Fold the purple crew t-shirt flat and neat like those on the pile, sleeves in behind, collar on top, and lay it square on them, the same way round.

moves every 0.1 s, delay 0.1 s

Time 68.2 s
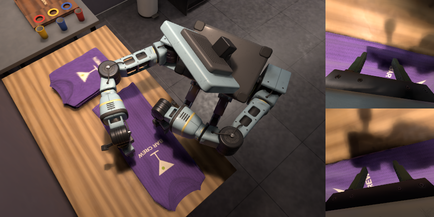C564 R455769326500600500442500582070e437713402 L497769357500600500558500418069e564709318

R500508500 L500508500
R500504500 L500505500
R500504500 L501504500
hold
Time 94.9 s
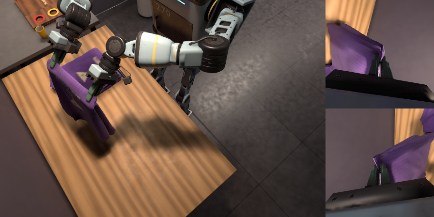C564 R390674386445559441540581543007e402657490 L428674350445559441461419457008e537635369

B491463482
B491464483
B492465484
B492466485
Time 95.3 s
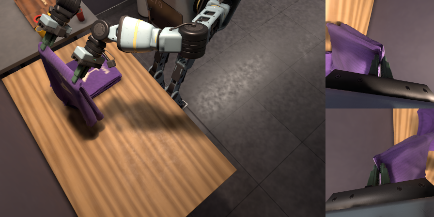C564 R374674410442559444543581541007e392657516 L411674371442559444458419459008e519636385

B492468485
B493470486
B493472487
R500500499 B494474488
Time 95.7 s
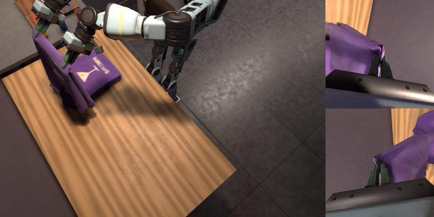C564 R364674428439559447544581539007e386657533 L399674388439559446456419461008e507635397

B494476488
B495478490
B495480491
B496483492
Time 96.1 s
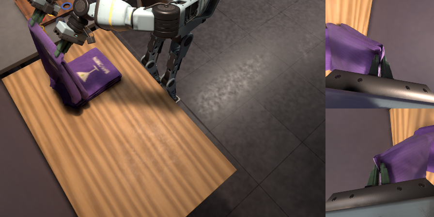C564 R357674441438559448545581538007e382657545 L391674400438559448455419462008e499635406

B497486493
B498489495
B498492496
B498494497
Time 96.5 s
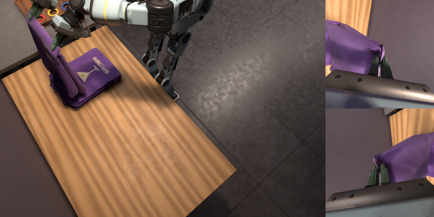C564 R353674448437559450546581537007e380657552 L386674407437559449455419463008e495635411

hold
hold
hold
hold
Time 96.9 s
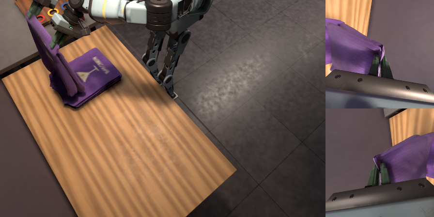C564 R353674449437559450546581537007e380657553 L386674408437558449455419463008e494635412

hold
hold
hold
hold
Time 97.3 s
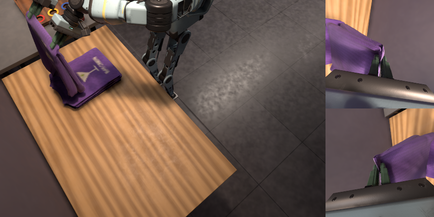C564 R353674449437559450546581537007e380657553 L386674408437559450455419463008e494636412

hold
R500500500
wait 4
R493501493499500501500 L493501493499500501500
R486501485498500503500 L487501485498500502500
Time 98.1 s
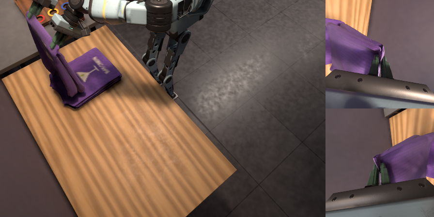C564 R352674448436558449546581536007e380657552 L385674407436558449455418463008e494636412

R483502482498500503500 L484502481497500503500
R482501482497500503500 L484501482497500503500
R483501483497499503500 L484501483497500503500
R483502483497499504500 L484500483497499503500
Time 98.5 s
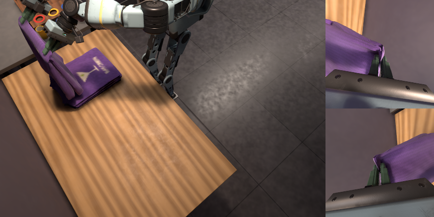C564 R344674440435554447542584534007e382659546 L378674399434553447458415467008e490639413

R483502483497500504500 L484501483497499503500
R483502483498500503500 L484501483497500504500
R483501483498500504500 L485501482497500504500
R484501482497500504500 L484500482497500503500
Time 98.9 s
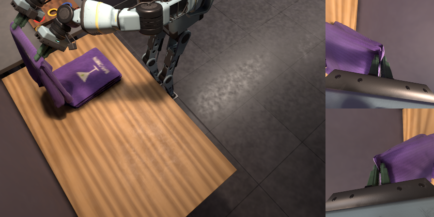C564 R337675432432549445538587531007e386660539 L371675391432548445463412470008e485643415

R484501483497500503500 L484500483498500503500
R483502484497500503500 L485502484498500503500
R487508487497500503500 L488508487497500503500
R491515492498500503500 L491514491
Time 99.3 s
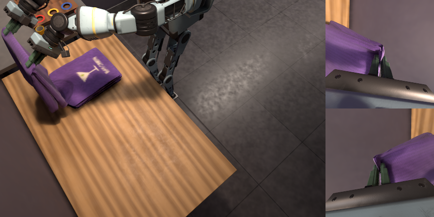C564 R331676426430544443534590528007e389661533 L365676385430544443466410472008e481647418

R492517495 L493517493498500502500
R493516495499500502500 L493516495498500502500
R497516498 L497516498
R501516500 L501515500
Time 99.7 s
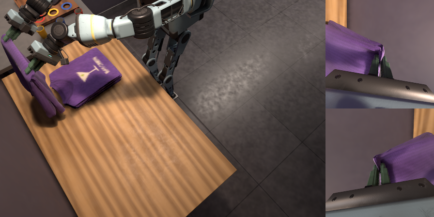C564 R328683423429541442532591526007e392664529 L362683382429541442468409474008e478652420

R502514503500500500500 L503514502500499500500
R503515503500500499500 L503515502
R503515503 L503515502501500499500
R502513502 L503513502
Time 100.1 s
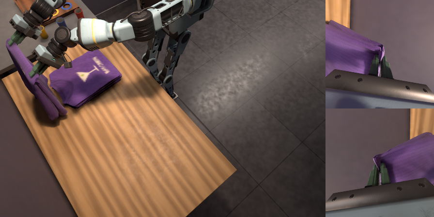C564 R329690424430542442532591526007e391669530 L363690383430542442468409474008e478656419

R501508502 L502508501
R501503501501500500500
hold
hold
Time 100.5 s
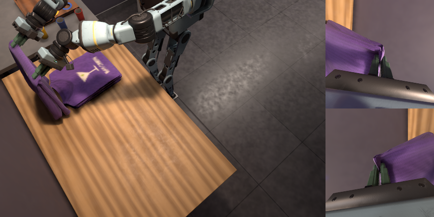C564 R330692425430542443532591527007e391670531 L363692383430542442467409473008e478657419

hold
hold
hold
hold
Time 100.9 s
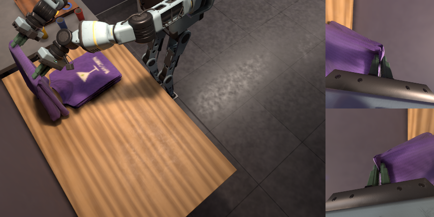C564 R330692425430542443532591527007e391670531 L363692383430542442467409473008e478657419

hold
hold
L500500499
hold
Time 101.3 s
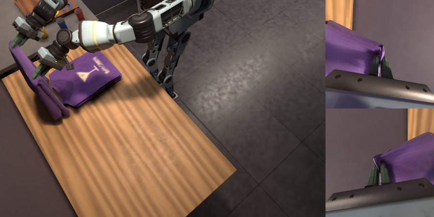C564 R330692425430542443532591527007e391670531 L363692383430542442467409473008e478657419

hold
hold
hold
hold
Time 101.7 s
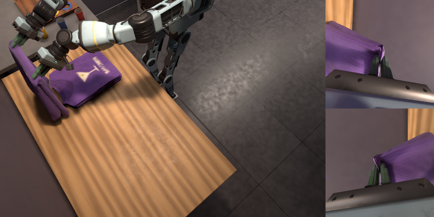C564 R330692425430542443532591527007e391670531 L363692383430542442467409473008e478657419

hold
hold
hold
hold
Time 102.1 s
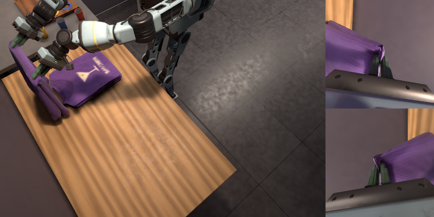C564 R330692425430542443532591527007e391670531 L363692383430542442467409473008e478657419

hold
R505504504500500499500 L505504504500500499500e504496497
R509509508501500498500 L510509508501500499500e507496493
R511512510501500498500 L512511509501500499500
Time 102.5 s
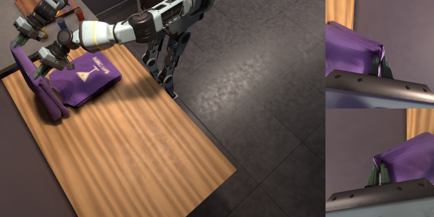C564 R332694426431544443534590528007e390671533 L365694385430543443466410473008e480656417

R511511509501500498500 L512511509502500498500
R512511509502500498500 L512511509
R512511509 L511511509501500498500
R511511509501500498500 L511512509501500498500
